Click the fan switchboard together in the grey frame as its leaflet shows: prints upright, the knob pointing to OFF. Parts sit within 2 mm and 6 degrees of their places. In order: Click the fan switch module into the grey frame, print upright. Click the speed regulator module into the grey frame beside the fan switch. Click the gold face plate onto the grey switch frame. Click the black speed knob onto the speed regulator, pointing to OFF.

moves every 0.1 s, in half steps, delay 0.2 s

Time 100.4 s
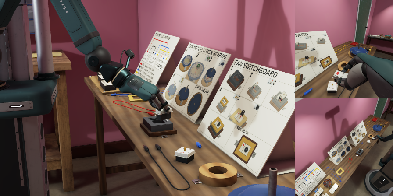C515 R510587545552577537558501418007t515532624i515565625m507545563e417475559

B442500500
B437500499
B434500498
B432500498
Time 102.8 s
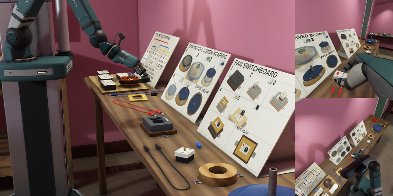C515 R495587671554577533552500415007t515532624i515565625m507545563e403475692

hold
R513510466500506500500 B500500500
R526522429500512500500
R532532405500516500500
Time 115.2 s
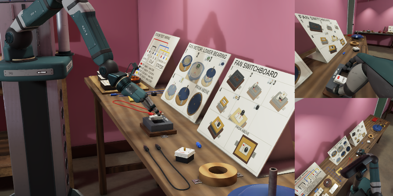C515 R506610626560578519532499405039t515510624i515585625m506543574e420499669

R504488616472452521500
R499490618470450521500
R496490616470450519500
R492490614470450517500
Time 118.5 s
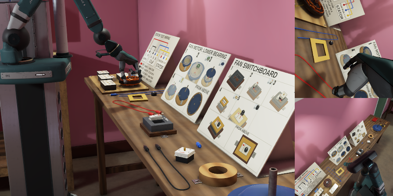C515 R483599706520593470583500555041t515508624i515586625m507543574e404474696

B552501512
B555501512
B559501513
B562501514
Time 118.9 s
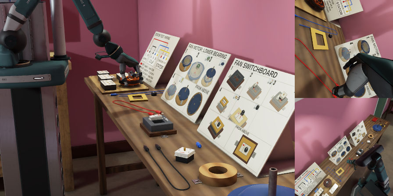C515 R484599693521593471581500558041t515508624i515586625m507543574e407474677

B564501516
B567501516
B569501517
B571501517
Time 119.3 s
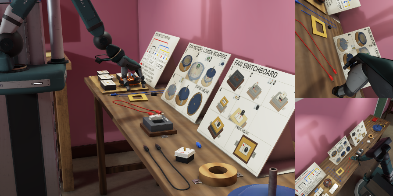C515 R488599669522593472579500562041t515508624i515586625m507543574e410474653

B573501518
B574501518
B574501519
B574501519
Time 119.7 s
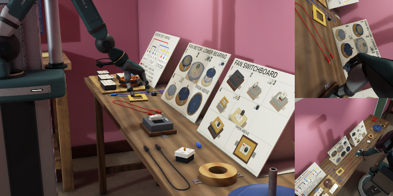C515 R493599645524593473575500566041t515508624i515586625m507543574e416474625

B575501519
B575501519
B574501518
B572501518
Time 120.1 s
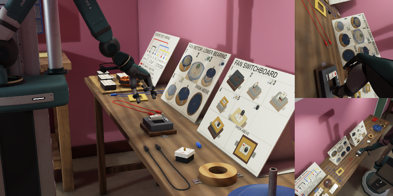C515 R499599621525593474571500570041t515508624i515586625m507543574e424474596

B571502518
B570502518
B567501515
B564501514
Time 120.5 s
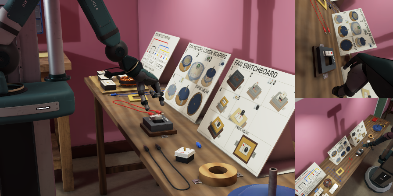C515 R505599600526593476568500573041t515508624i515586625m507543574e433474568

B562501515
B559501514
B556501513
B552501513
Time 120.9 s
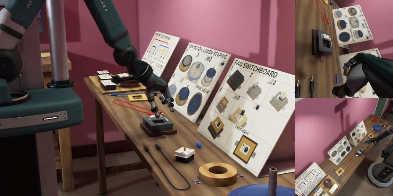C515 R514599576528593477564500577041t515508624i515586625m507543574e442474543

B548501511
B544501510
B540501509
B535500508
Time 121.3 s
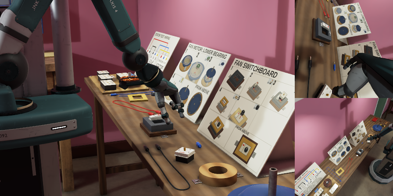C515 R521599559529593478560500580041t515508624i515586625m507543574e450474524

B530500506
B525500506
B521500506
B516500504
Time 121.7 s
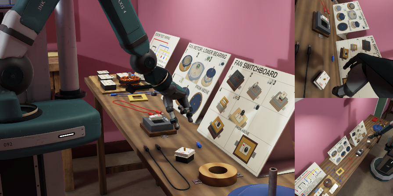C515 R526599549529593479559500581041t515508624i515586625m507543574e457474511

B511500503
hold
hold
hold
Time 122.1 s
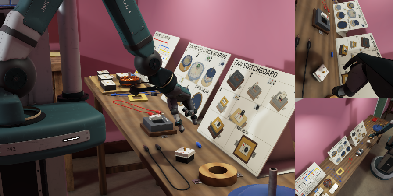C515 R529599542529593480558500582041t515508624i515586625m507543574e460474505

hold
hold
hold
R498502504
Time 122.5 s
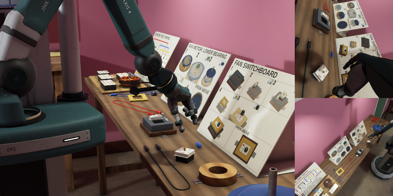C515 R529599542529593480557500582041t515508624i515586625m507543574e460474505

R495516515501500503500
R491534525502500505500
R493544521503500503500
R496544509
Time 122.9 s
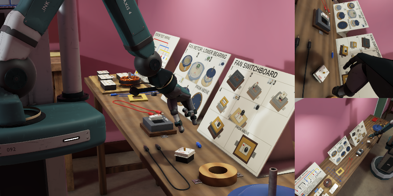C515 R529600544528594480557500582041t515508624i515586625m507543574e461474506

R499528502
hold
hold
hold
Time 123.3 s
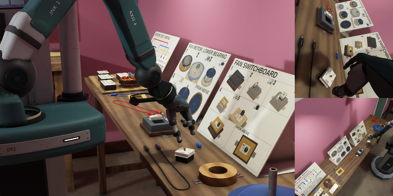C515 R528608546527594481557500582041t515508624i515586625m507543574e466479510

R496518500
R495538502500498500500
R494546504
R495542502
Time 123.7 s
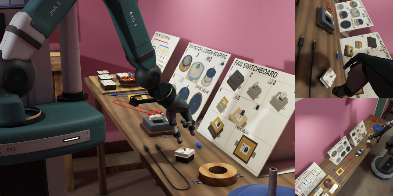C515 R528610547527594481557500582041t515508624i515586625m507543574e467480511

R496534500
R497524501
R499512502
hold
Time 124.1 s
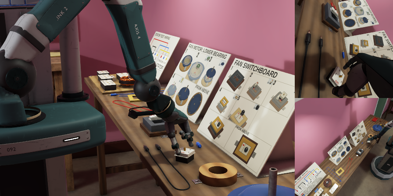C515 R527619547527594481557500582041t515508624i515586625m507543574e473486514

hold
Rt500506500i500495500
R500500500
Rt500506500i500495500
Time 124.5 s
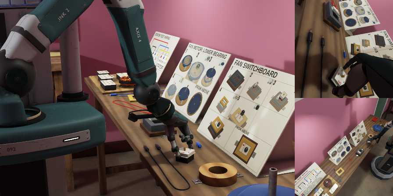C515 R527621547527594481557500582041t515508624i515586625m507543574e474487515

Rt500504500i500495500
Ri500495500
Rt500503500i500495500
Rt501503500i500495500
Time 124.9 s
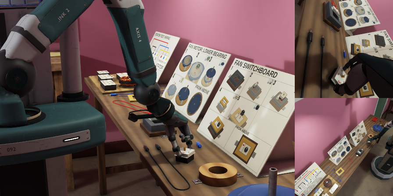C515 R527621547527594481557500582032t515515624i515579625m507543574e474487515

Rt501504500i500495500
Rt501500500i500499500
Rt500505499i500495499m500500499
Rt500510499i501490498m500500497
Rt501513498i502487497
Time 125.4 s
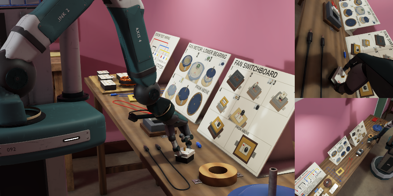C515 R527621547527594481557500582027t515517624i515574626m507543574e474487515

R500498500i502488498m500500497
R500488500t501514498i502487498m500500497
R500474500i501487498m500500497
R503458497503510508500m500500497
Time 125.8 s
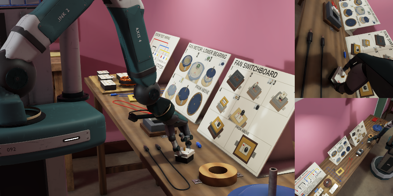C515 R527621547527594481557500582025t515518624i516573625m507543571e474487515

R508448493508522517500m500500497
R514458489510534526500
R517474486512544532500m500500497
R518482484514548533500
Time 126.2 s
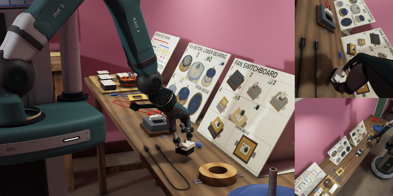C515 R527613547520596482563501578025t515519624i515573625m507543567e469481511

R516484483512550532500
R516486483510552531500m500501498
R517486481510552531500
R517488481508552530500
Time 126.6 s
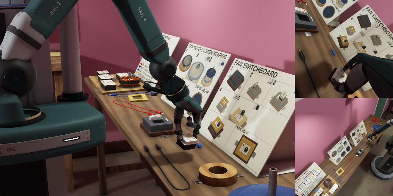C515 R530608544491599490584513552025t515519624i515573625m507543564e468480508

R515488481507552529500
R514486478506554527500
R514486480504554526500
R514486480502554525500
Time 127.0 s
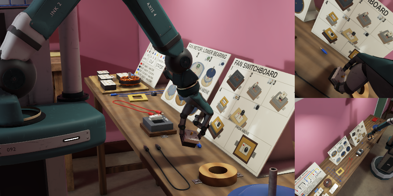C515 R532606541468595504593531518025t515519624i515573625m507544563e470480506

R514488480500554524500
R512488479497556525500
R511486481497556525500
R511486481495554522500
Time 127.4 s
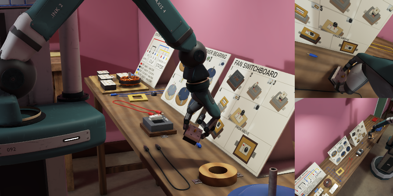C515 R534602537456587523585549481025t515519624i515573625m507544563e473482504

R511486481495556522500
R510486483492556523500
R507486484490554522500
R507486484486554520500
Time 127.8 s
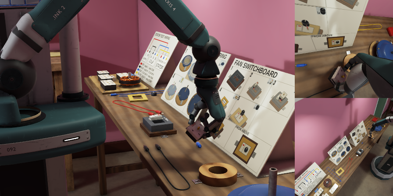C515 R536600534454580538564559451025t515519624i515573625m507544563e476484502

R508484482485556519500
R507484484482554520500
R507486485480552520500
R507484485478552519500
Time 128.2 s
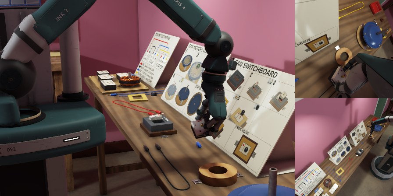C515 R539596530462577550522561424025t515519624i515573625m507544563e480487502

R507484484477552518500
R507484484474552519500
R507484485470550517500
R507482485468550516500
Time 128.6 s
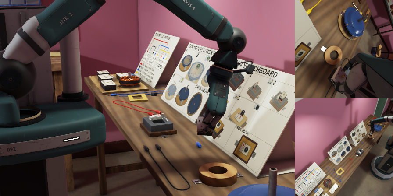C515 R541593527471581551481548414025t515519624i515573625m507544563e484491502

R508482486467548516500
R508484488467544516500
R508486488467538514500
R505488489471532511500
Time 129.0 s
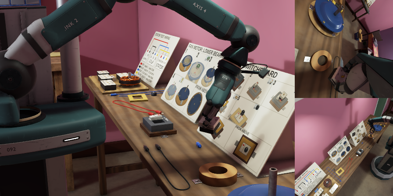C515 R542589524478587543448527419025t515519624i515573625m507544563e489498503

R504492491476526509500
R502496496487514505500
hold
hold
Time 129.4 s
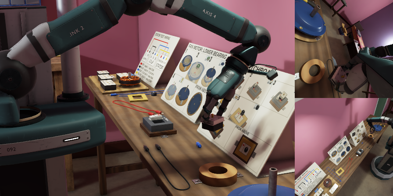C515 R544587520479594527425502434025t515519624i515573625m507544563e494506504

R500500500500500500500
hold
hold
Rt500513498m500501500 B497500498
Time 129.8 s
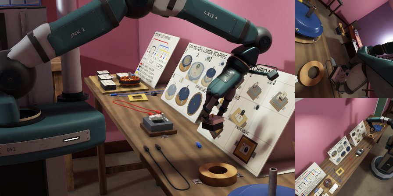C515 R544586520479594525423500436025t515519624i515573625m507544563e494506504

B490500496
B482500493
B475500490
B469500487
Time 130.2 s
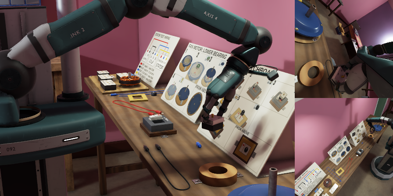C515 R544587520479594525423500436026t515519624i515573625m507545563e493507505

B463501485
B456501483
B450501482
B445501480
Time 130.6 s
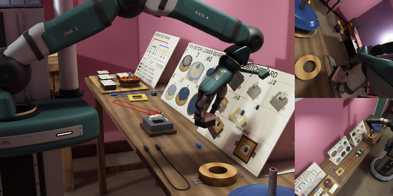C515 R539587528480594526421500439026t515519624i515573625m507545563e488506514

R500498500 B441501477
B437501476
B434502474
B431502473
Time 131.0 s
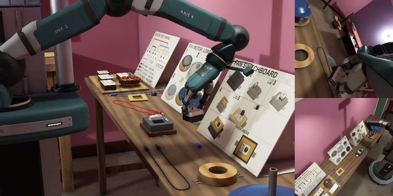C515 R531586542482594527417500444026t515519624i515573625m507545563e480506531

B429502474
B428502474
B428502472
B428502473
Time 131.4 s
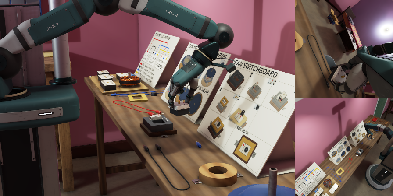C515 R523586560484594529413500451026t514519624i515573625m507545563e471506553

B429502473
B430502474
B433502475
B436502476
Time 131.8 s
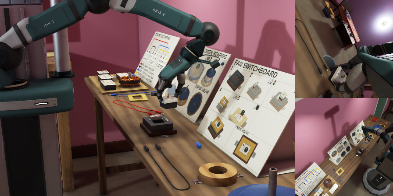C515 R516586577486594530410500457026t514519624i515573625m507545563e463506577

B440501478
B444501480
B449501480
B454501482
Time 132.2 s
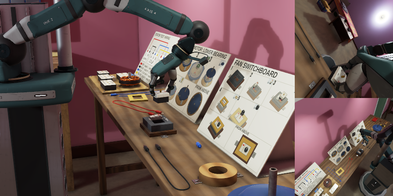C515 R510586597489594531406500465026t514519624i515573625m507545563e458506599

B461501485
R500500500 B467501488
B474500491
B480500494
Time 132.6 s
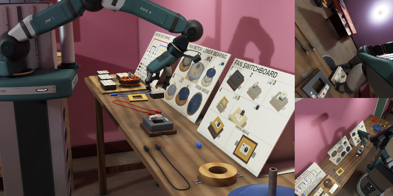C515 R508586611491594531404500471026t514519624i515573625m507545563e455506615

B487500495
hold
hold
hold
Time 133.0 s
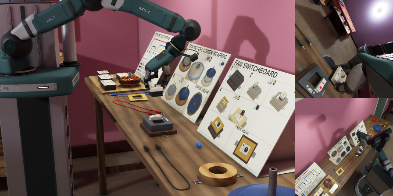C515 R507586617491595531404500472026t514519624i515573625m507545563e454507623

hold
hold
R508538496 B500500500
R514576492502500500500
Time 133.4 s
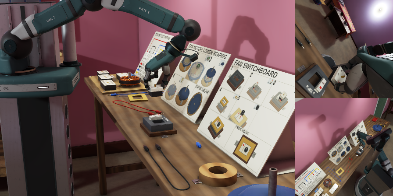C515 R507586617491594532404500473026t514519624i515573625m507545563e454507623

R514584494
R506570496
R502552498
R500536500
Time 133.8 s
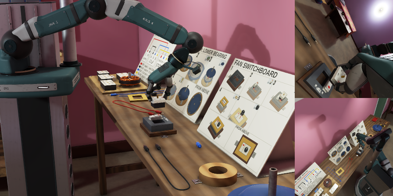C515 R509597616491594532404500472026t514519624i515573625m507545563e458515622

R500518500
hold
hold
R500500500
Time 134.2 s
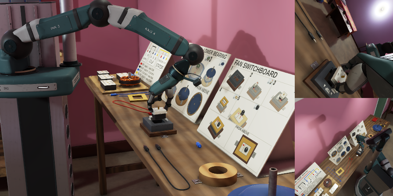C515 R509607616491594532404500472026t514519624i515573625m507545563e460520622

hold
Rt502513498
hold
hold
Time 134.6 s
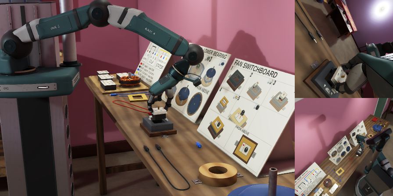C515 R509608616491594532404500473026t514519624i515573625m507545563e460520622

R498504500
R498510500
R498514500
R498514502
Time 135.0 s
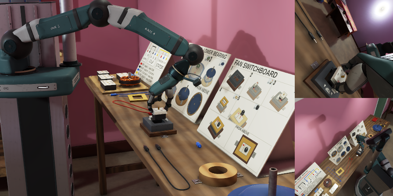C515 R509608616491594532404500473026t515518624i515573625m507545563e460520622

R498510502
R500506500
R500504500
R500504500
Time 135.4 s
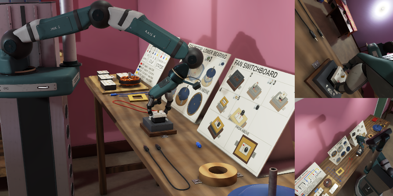C515 R509611616491594532404500472026t515518624i515573625m507545563e460522622

hold
R500502500
R500504500
R498504500
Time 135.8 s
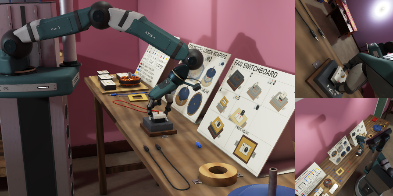C515 R509612616491594532404500472026t515518624i515573625m507545563e461522622

R498502500
hold
hold
R500508500
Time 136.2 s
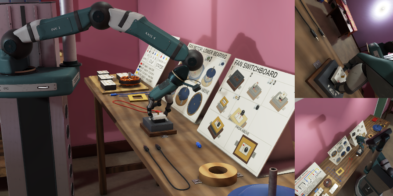C515 R509612616491594532404500472026t515518624i515573625m507545563e461523622

R500514500
R500514500
R500508500t500510498i501490498
R500504500t500503500i500497500
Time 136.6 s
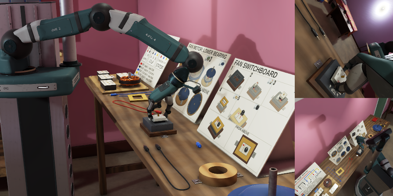C515 R509614616491594532404500472026t515518624i515573625m507545563e461524622

Rt500499500i500501500
Rt500497500i500503500
Rt500495500i500505500
Rt500494500i500507500m500499505
